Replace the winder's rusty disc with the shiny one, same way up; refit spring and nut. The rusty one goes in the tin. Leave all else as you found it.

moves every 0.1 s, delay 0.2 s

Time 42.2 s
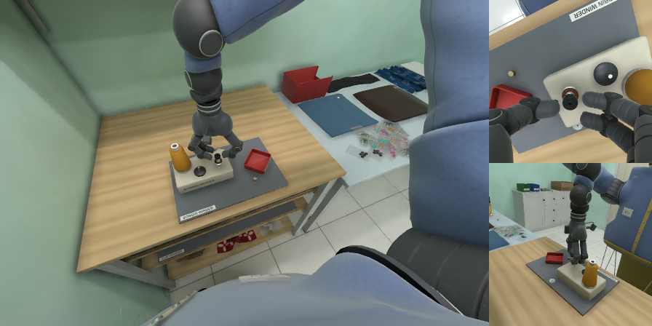C551 R481610345500600500407500536026t500475658i515523660m485524660e578478364

R502499498500538500500t500504499i500497499m500496499
R501499499500519500500t500500501i500500501m500499501
Rt500499501i500500501m500500501
Rt500498501i500501501m500501501
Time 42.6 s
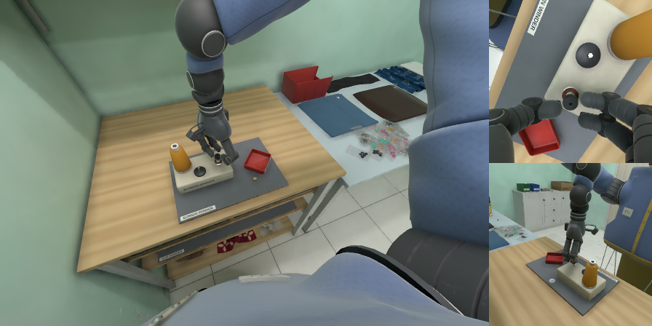C551 R482610344500600500431500572021t500478658i515522659m485521660e579480365

Rm500501500
Rt500505500i500495500m500495500
R499498498500498500500m500495500
Ri500495500
R499499499500498500500t500503500i500495500m500495500
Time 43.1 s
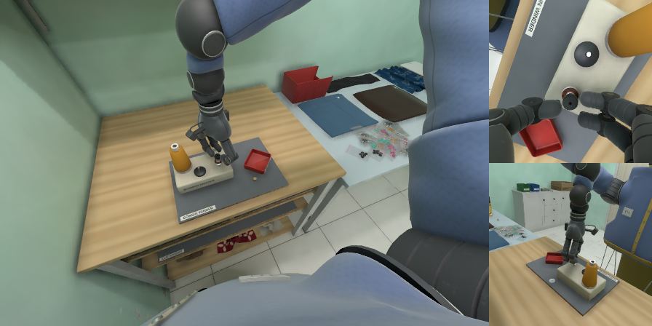C551 R482610344500600500429500571015t500481658i515518660m485518660e579480365

R498499500500497500500t500498500i500495500m500495500
R499499499500497500500i500501500m500495500
R499499499500498500500m500495500
R499499499500498500500m500495500
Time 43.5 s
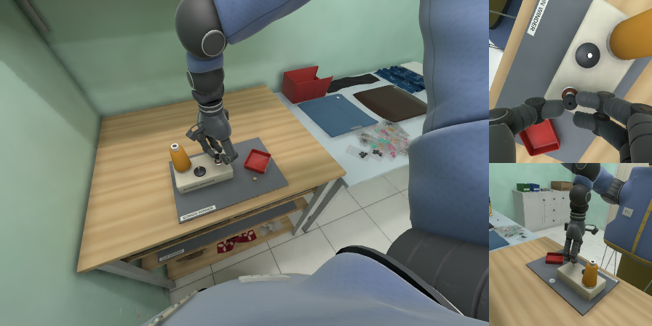C551 R481610344500600500427500568013t500479658i515516661m485513660e579480365

R499499499500488500500m500495500
R498499499501470500500t500503499i500498499m500500499e499496498
R496499500501457500500t500504499i500496499m500500499
R496499500500451499500e496495498
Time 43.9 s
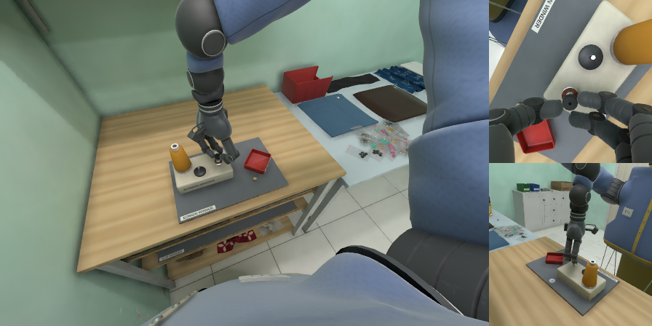C551 R481610344500600500410499544011t500480658i515517660m485508659e579479364

R496499500500450499500e496495498
R496498499500450500500t500503499e497495497
R496499498500451500500e497496498
R496499497501451500500e497496498
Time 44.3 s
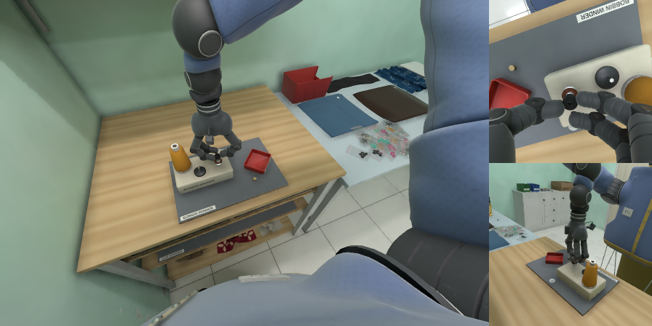C551 R480610345500600500404500473010t500480658i515516660m485509659e576476363

R496499497501450500500e496496498
R497499496500450500500e497496497
R497499496500450499500e497496498
R498499495500450499500e497496498
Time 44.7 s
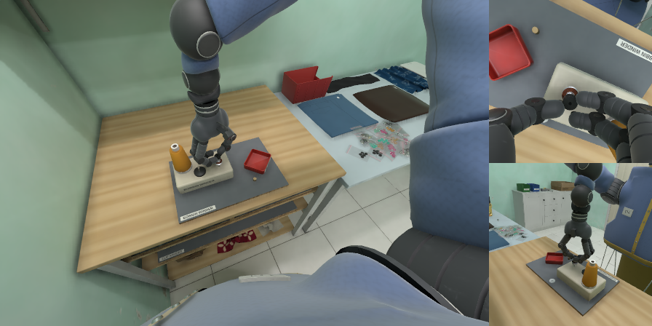C551 R479610344499600500446500416010t500481658i515516660m485509659e574474362

R498499495500450500500e498495497
R499499495500450500500e499495497
R500499495501450500500e499496497
R500499496501450500500e500496497
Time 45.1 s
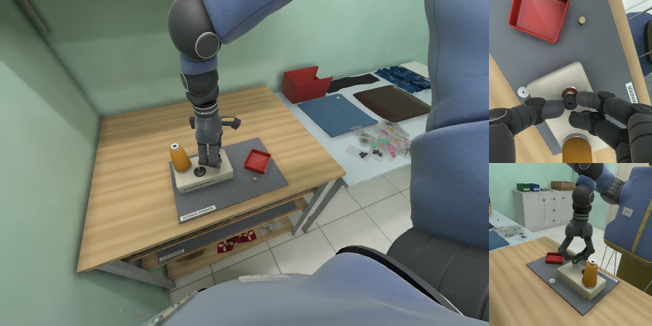C551 R478610342500600500516500401010t500481658i515516660m485509659e573471360

R501499496500450500500e500496497
R501499496500451499500e501496498
R502499497501450500500e501497497
R502499497501450500500
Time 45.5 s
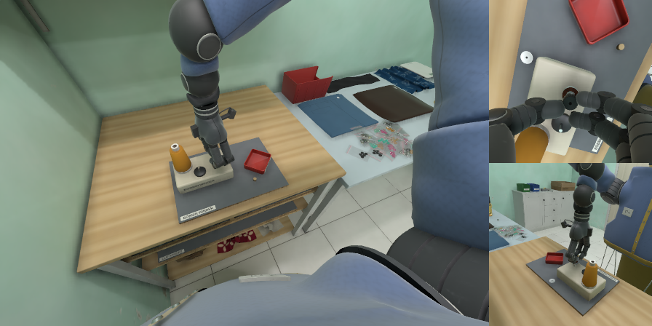C551 R479610341500600500578500437009t500481658i515517660m485509659e572469359

R503498498500450500500e503496496
R503499498500451499500
R503499499501452499500
R502499499501459500500e503498498
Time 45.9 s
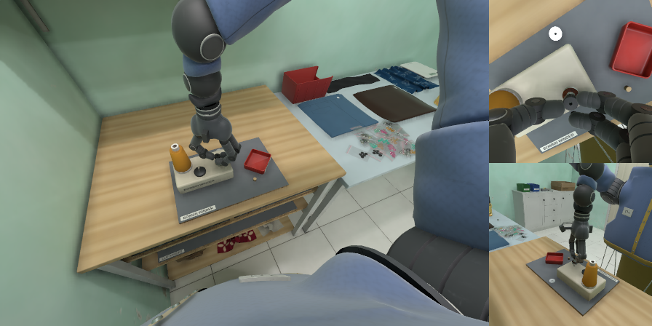C551 R480610341500600500600500496009t500481658i515517660m485509659e573466357

R501499499500476500500
R500498499500491500500
R499497499500497500500
R500496499t500501500m500501500
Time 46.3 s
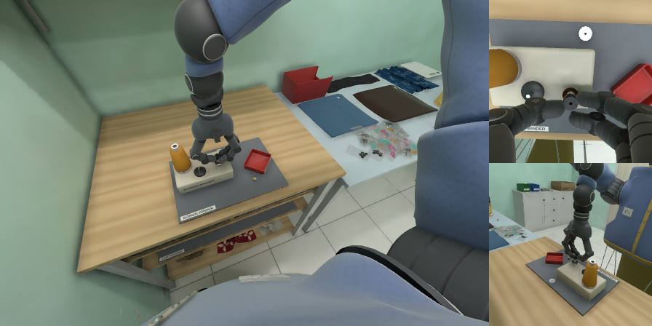C551 R481610341500600500594500535009t500481658i515517660m485509659e573465356

R500494499
R499494499
R499496499
hold
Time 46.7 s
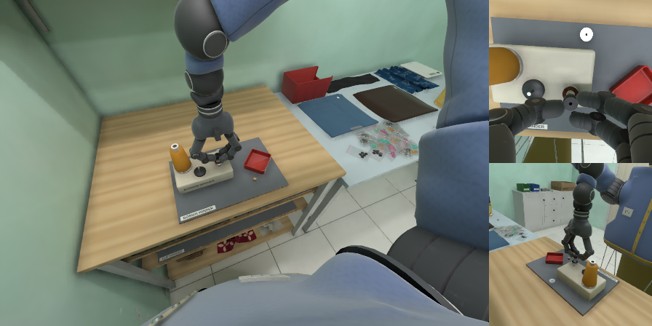C551 R481608341500600500593500536010t500481659i515517660m485509659e574464355

hold
R499494499
R500490497
R506489489
R513493480e512494493
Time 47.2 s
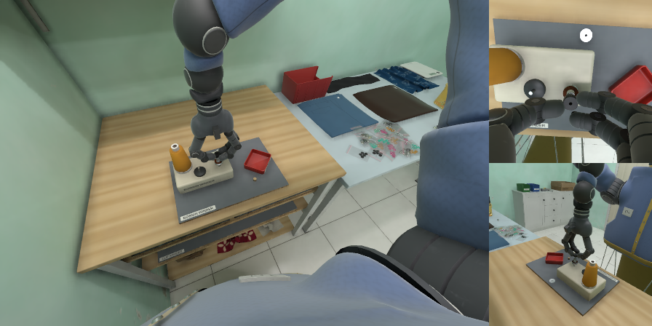C551 R482606340500600500593500536010t500481659i515517660m485510659e575463354

R520500470e513496494
R524509464e511502499
R520526470e501514511
R513540481e488526522
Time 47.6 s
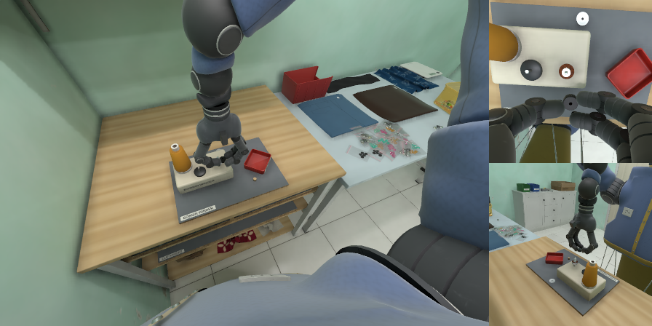C551 R489606330499600501593500536010t500481659i515517660m485510659e579461352

R505545491e482532526
R501541497e482532524
R500533499e486527519
R500525499
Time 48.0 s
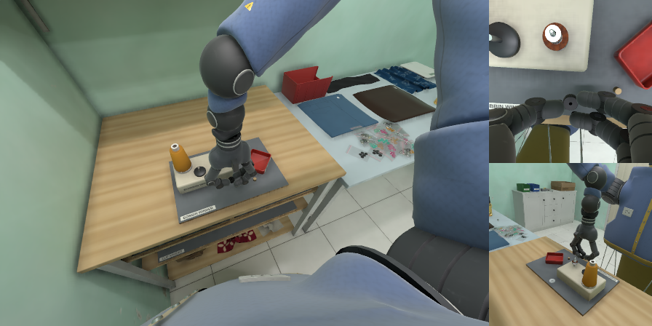C551 R493626325500600500593500536010t500481659i515517660m485510659e572473361

R499515499t500502499
R500508499
R500503499
Ri500498499
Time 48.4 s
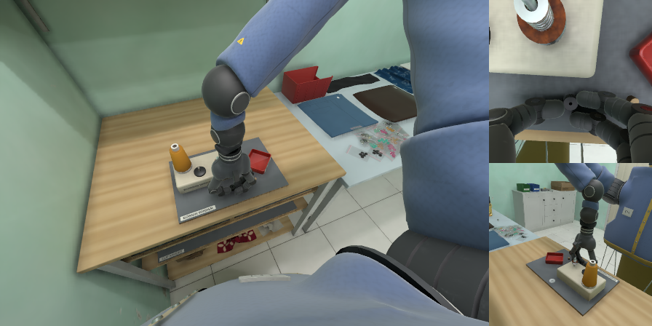C551 R493632325500600500593500536010t500481659i515517660m485510659e568479366

R499501499
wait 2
R500500499m500499500
R500499499i500498500
Rt500501500i500499500m500499500
Rt500499500i500501500m500501500
Rt500498500i500502500m500503500
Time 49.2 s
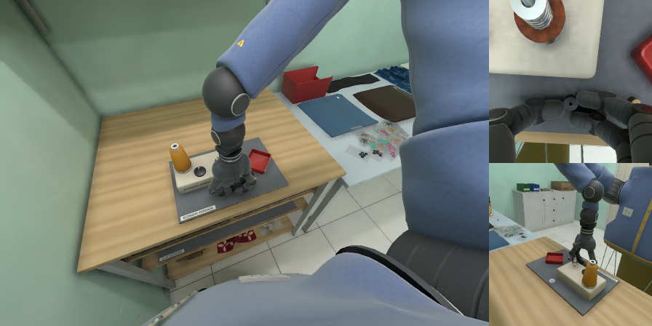C551 R493632325499600500593500536010t500481658i515517660m485509659e568479366

R499499499t500496500i500504500m500505500
Rt500495500i500505500m500506500
Rt500494501i500506501m500510501
Rt500496501
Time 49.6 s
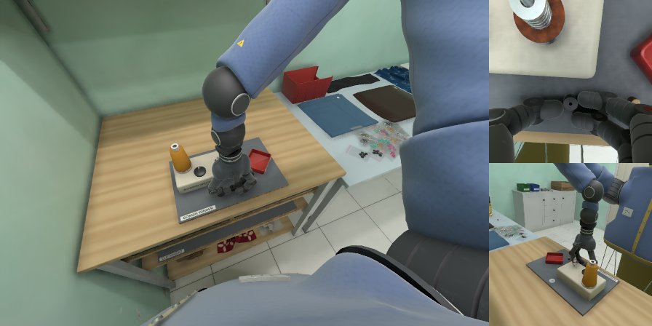C551 R493632325500600500593500536017t500478658i515520660m485513659e568479366

Rm500506501
Rm500504500
R500499499
R500496499t500501500m500502500
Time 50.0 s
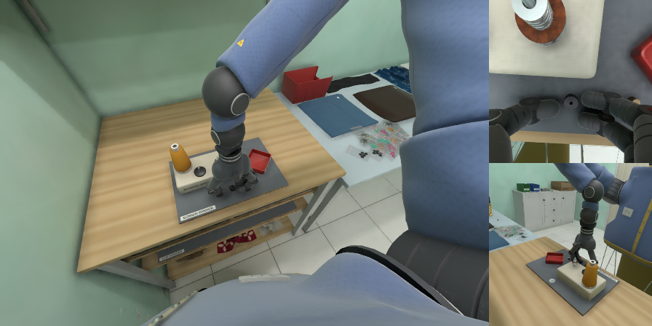C551 R493632325500600500593500536026t500474659i515523660m485521660e568479366

R499492499t500502500i500499500m500500501
R499488499t500504499i500498499m500499500
R499485499m500498499
R499479498t500501500i500499500m500499500e511485489
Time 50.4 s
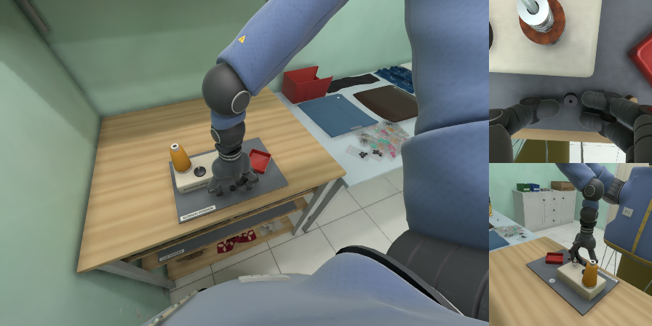C551 R493629325500600500593500536024t500477658i515523660m485522660e570477365

R499472499t500501499i500498499m500498499e514479484
R498462500i500499500e520474479
R496456504t500499500m500501500e524474477
R489459513t500499501i500500501m500501501e518479481
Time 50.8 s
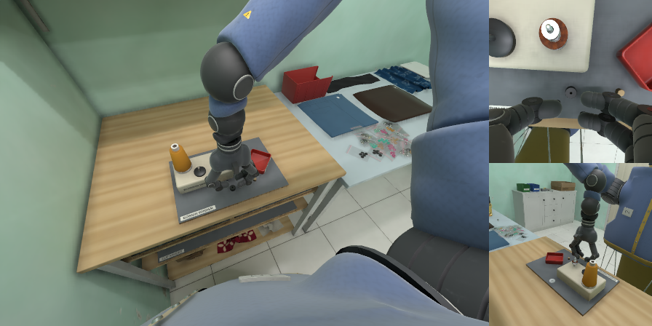C551 R493615325499600501593500536021t500478657i515521659m485520659e575468358

R482470523e507488489
R477483529e498497498
R478494528e492504504
R483502521e490507507
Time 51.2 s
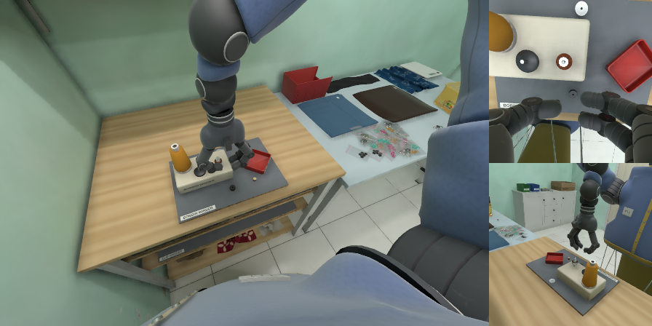C551 R486605334500600500593500536022t500477658i515522660m485522660e578461352

R488505514
R494503507
R498501502
hold
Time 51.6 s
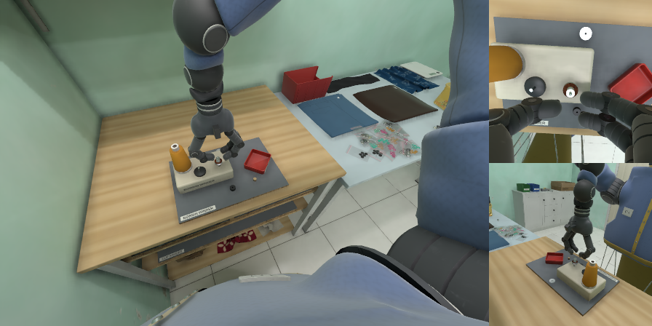C551 R481607341500600500593500536022t500477658i515522660m485522660e574463354

hold
R499505498t500501500
R499511497i500499500m500499500
R500513498
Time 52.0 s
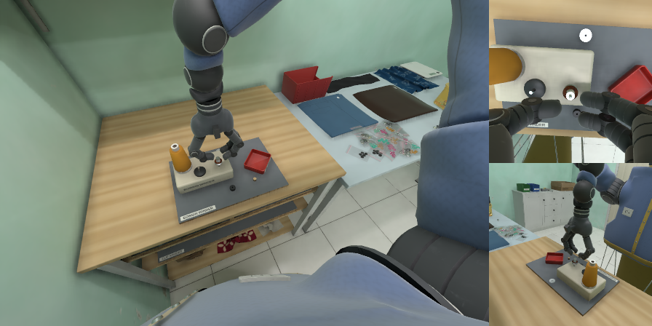C551 R481608341500600500593500536022t500477658i515522660m485522660e574464355

R500511498t500504500i500496500m500496500
R500507498t500505500i500495500m500495500
R499504499i500495500m500495500
Rt500503500i500495500m500495500
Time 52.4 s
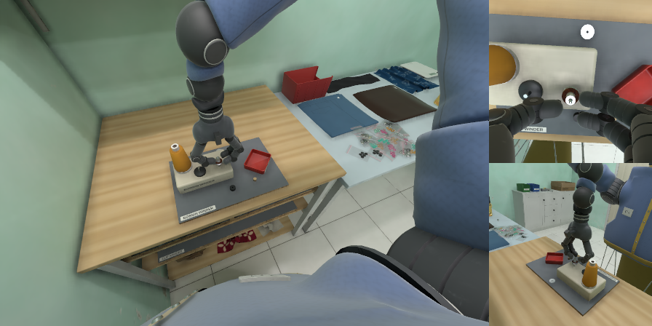C551 R481613340500600500593500536016t500481658i515518660m485518660e572467358

R499500499t500503500i500495500m500495500
Rt500503500i500495500m500495500
Rt500504500i500495500m500495500
Rt500499500i500500499m500495500
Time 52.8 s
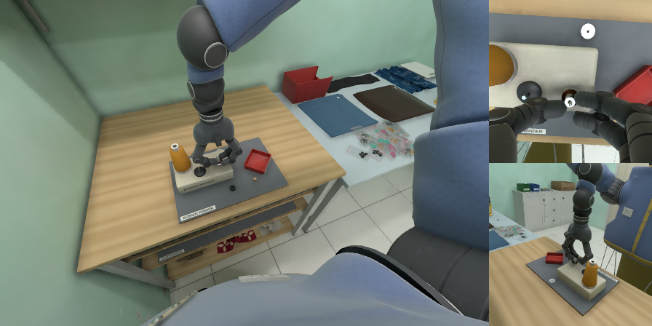C551 R481613341500600500593500536007t500484659i515513660m485513660e572468358

Rt500500499i500499499m500500499
Rt500501498i500497498m500500499
Rt500502499i500497499
hold
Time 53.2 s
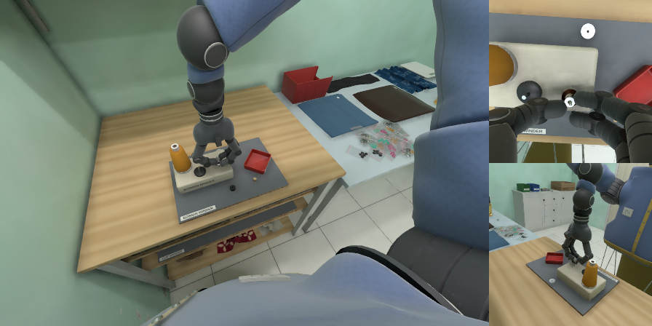C551 R481613341500600500593500536005t500484658i515513660m485510659e572468358

R499496499
R499492499
R499488498i500497499e504493494
R499486498
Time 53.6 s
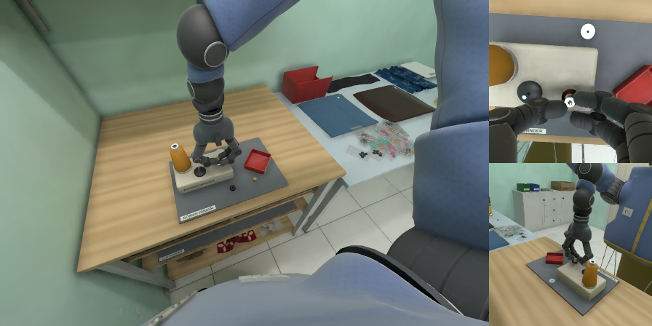C551 R481611340500600500593500536005t500485658i515513660m485510659e573467357

R499484499
R499484497
R497487486
R494492472m500499500e490492495
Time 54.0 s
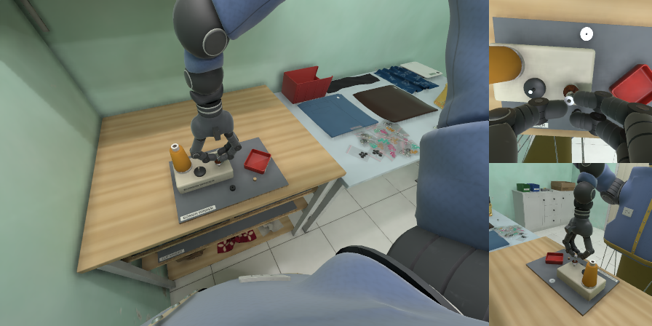C551 R481605340499600500593500536004t500485658i515512660m485510659e575463354

R490499460500499499500t500502499e479493497
R489508454e471498501
R491524461e466511511
R494538474i500498499e466523520
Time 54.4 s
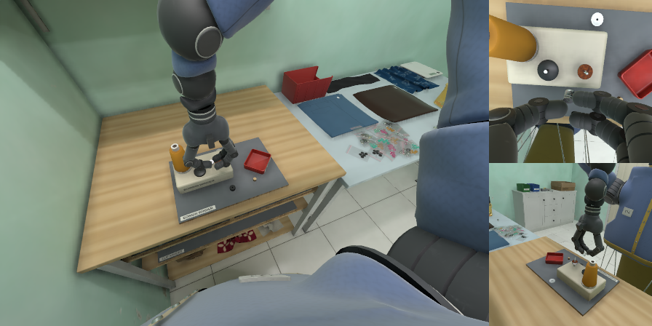C551 R478606326500600501593499537003t500485658i515511660m485509659e565460353

R497545487e471531524
R498542495e478531522
R500533498e485527518
R500525498e490522514
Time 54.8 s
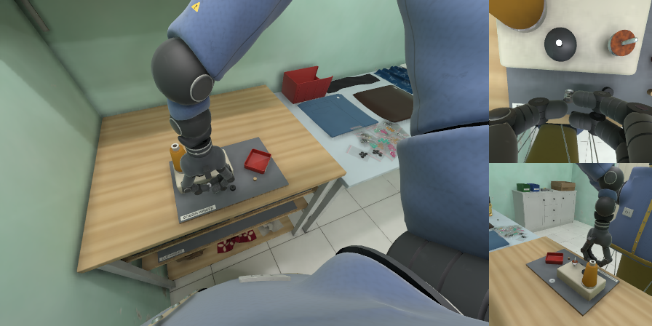C551 R477623319501600500593499537003t500485658i515511660m485509659e552470361

R500516499e495515509
R499508499e498509505
R499503499e500504503
hold
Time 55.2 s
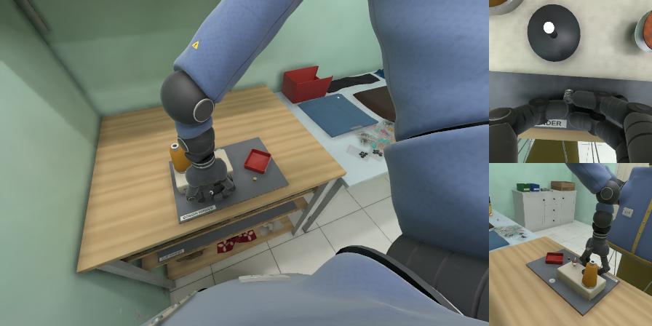C551 R477631319500600500593500537002t500486657i515512660m485509659e548476364

hold
Ri500499500
Rt500504502i500497501m500498501
hold
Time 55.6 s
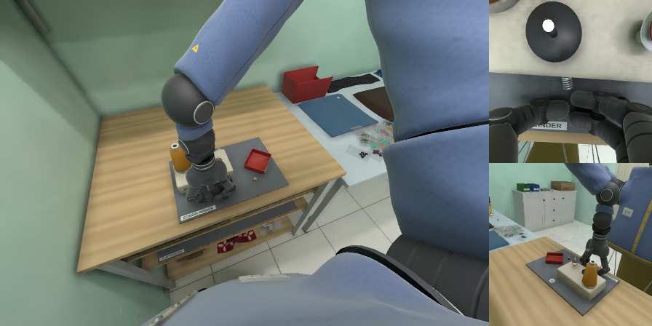C551 R477632319500600500593500537000t500487657i515509659m485509659e547477365

Rt500496501i500507501m500507501
R499496499t500485501i500516500m500516500
R499492499t500484501i500517500m500517500
R499487499
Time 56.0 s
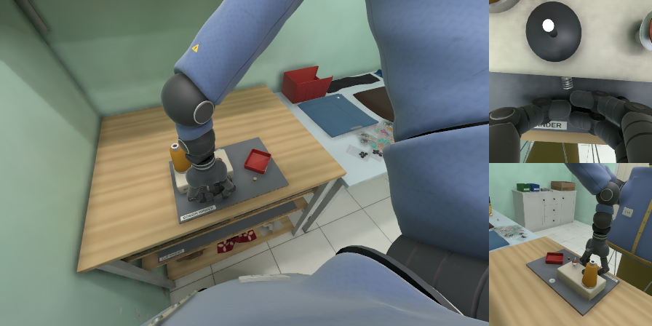C551 R477631318500600500593500537015t500480659i515518660m485517660e547477364

R499484499t500495500
R499477499t500498499
R500470499t500500499e520479488
R501460503t500500499e527473482
